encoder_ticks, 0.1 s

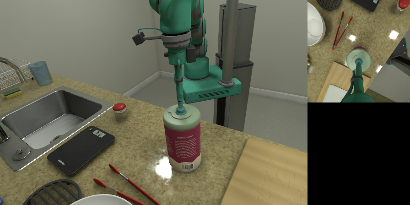R joints -69 46 -3 43 -37 113 -141, 312 650 186, 1 3 -100, -12 -99 -3, 40. Torso joints 527. Camera 409 1110 533, -4 -85 -53, -98 13 -13
1266,2573,2010,2537,1631,3330,440,40,527

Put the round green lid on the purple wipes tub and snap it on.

1267,2608,1976,2479,1584,3414,394,40,528
